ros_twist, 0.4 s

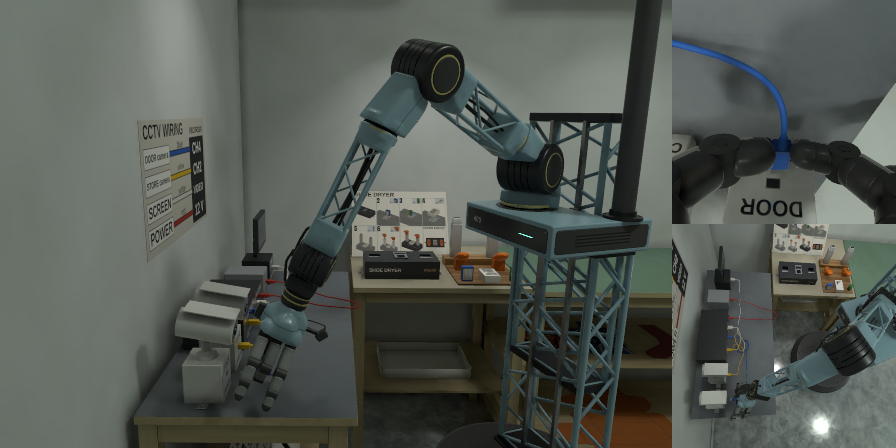R 829 120 51, 43 -10 -90, 24 97 1, 9, tips 0 -18 157, 30 94 177, 0 14 161, -30 94 177. Camera 1002 1164 611, -31 -93 -21, -95 32 1

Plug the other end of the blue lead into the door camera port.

twist: {linear: {x: 0.042, y: -0.013, z: 0.006}, angular: {x: 0.18, y: -0.02, z: -0.04}}
gripper: {position: 0.000}
thumb: {thumb_x: 0.000, thumb_y: 0.000, thumb_z: 0.000}
index: {index_x: 0.000, index_y: 0.000, index_z: 0.000}
middle: {middle_x: 0.000, middle_y: -0.003, middle_z: -0.002}
ring: {ring_x: 0.000, ring_y: 0.000, ring_z: 0.000}
